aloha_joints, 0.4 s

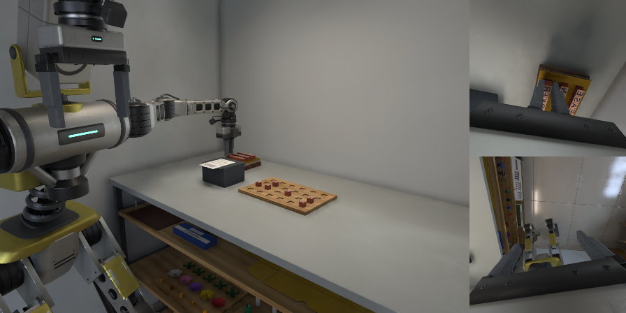R joints 151 36 -109 104 -39 99 -116, 313 -135 336, 0 0 -100, 0 -100 0, 110. L joints 91 117 -91 63 -91 90 110, 86 744 56, -1 1 -100, 28 96 0, 15. Torso joints 294. Base. Camera 724 -478 396, -43 87 -25, 89 45 0
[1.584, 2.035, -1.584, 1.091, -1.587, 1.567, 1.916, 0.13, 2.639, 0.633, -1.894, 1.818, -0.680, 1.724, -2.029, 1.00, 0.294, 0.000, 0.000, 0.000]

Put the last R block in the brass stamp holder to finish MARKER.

[1.590, 2.035, -1.610, 1.088, -1.580, 1.547, 1.913, 0.00, 2.638, 0.633, -1.894, 1.818, -0.680, 1.724, -2.029, 1.00, 0.294, 0.000, 0.000, 0.000]
